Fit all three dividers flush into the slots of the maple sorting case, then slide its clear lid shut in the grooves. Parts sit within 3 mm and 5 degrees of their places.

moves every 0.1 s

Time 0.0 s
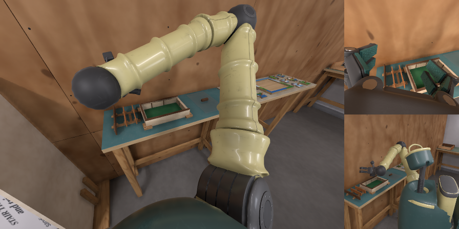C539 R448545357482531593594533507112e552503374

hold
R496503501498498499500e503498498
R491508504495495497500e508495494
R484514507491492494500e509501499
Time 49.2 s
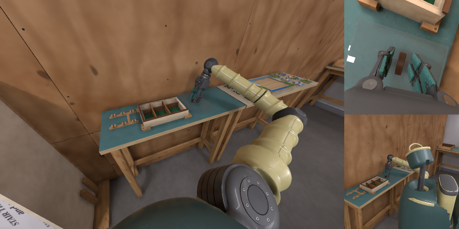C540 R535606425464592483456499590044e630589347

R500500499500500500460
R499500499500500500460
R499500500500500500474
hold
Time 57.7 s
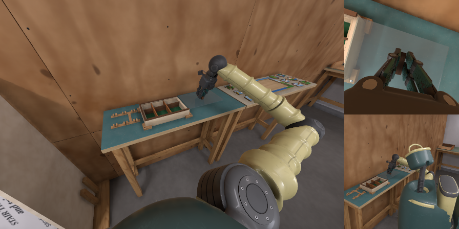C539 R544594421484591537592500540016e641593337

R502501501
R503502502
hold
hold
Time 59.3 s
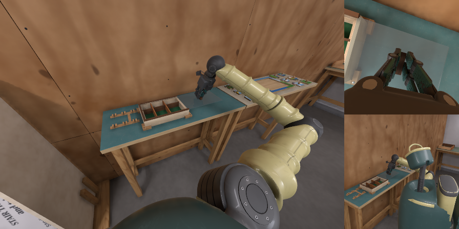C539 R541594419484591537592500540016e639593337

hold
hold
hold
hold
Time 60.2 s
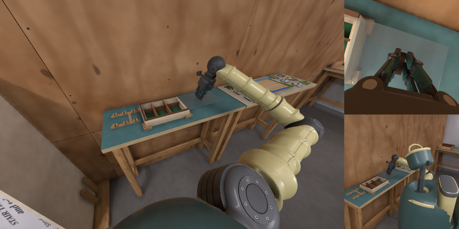C539 R542595420484591537592500540016e641593338

R495499498
R490500495
R482499492
R476498489
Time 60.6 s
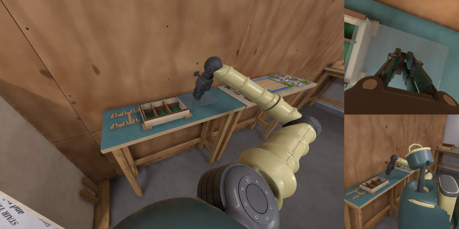C539 R536595418484591537592500540016e639592339

R470498486
R466499484
R464499484
R464498484500500500500
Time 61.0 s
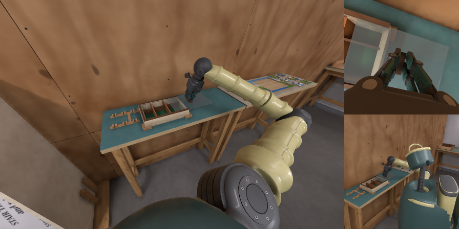C539 R523595412484591537592500539016e633588347

R464499484
R465499485500500500500
R466499485
R466500485
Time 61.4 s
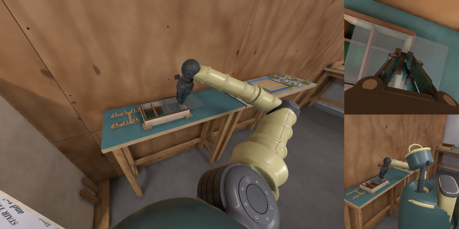C539 R507595405485592537592499539016e627583358

R466500486
R467499486
R467499486
R466499486
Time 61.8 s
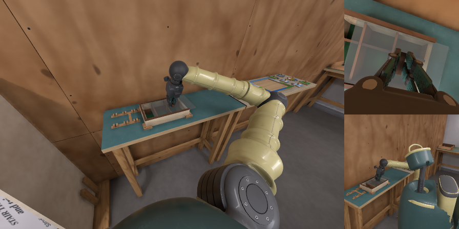C539 R493595400484592537592500539016e618577367

R471499488
R478499490
R485499493
R489499495
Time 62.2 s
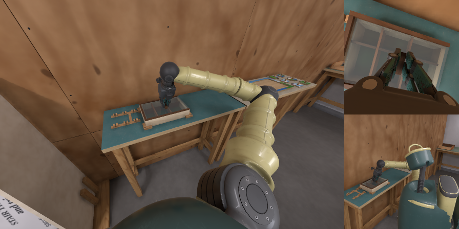C539 R484595396484592537592500539016e610573374

R493499496
R495499497
hold
hold
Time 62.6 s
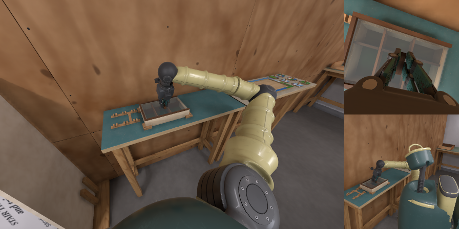C539 R482595395484592537592500539016e608572375

R497499498500500500514
hold
hold
hold
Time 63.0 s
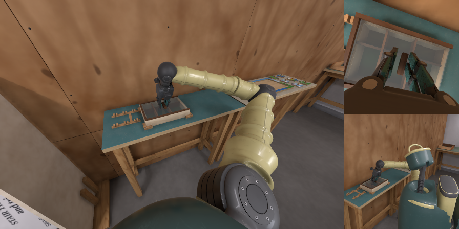C539 R482595395484592537592500540030e608572376

R502496500500501500514
R501488500
R500476497
R502467492
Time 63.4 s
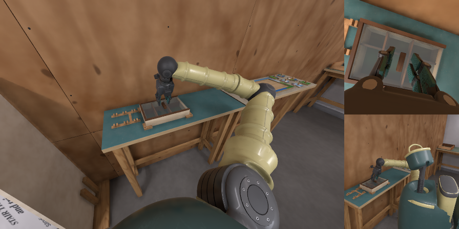C539 R483588394485592537592500539044e607571376

R506461485
R508455477
R508458476e495492504
R507470481
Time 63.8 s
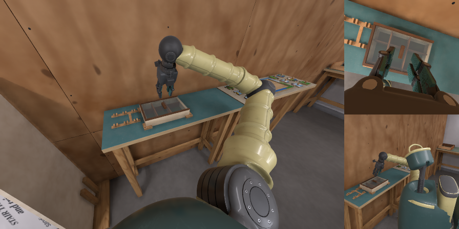C539 R486570386484591538592500539044e605567377

R505484489
R502493495
hold
hold
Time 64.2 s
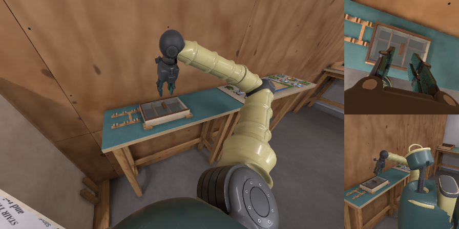C539 R487567384485591537592500539044e604566377

R499500500
hold
hold
R499499499
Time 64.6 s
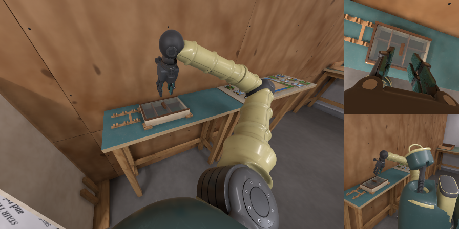C539 R487567384485592537592500539044e604566377

hold
hold
hold
hold
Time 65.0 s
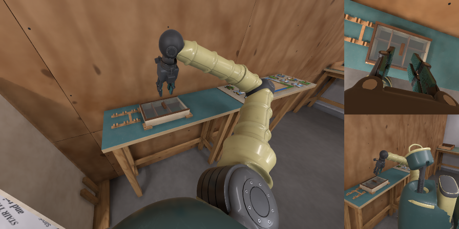C539 R487567384485592537592500539044e604565378

done
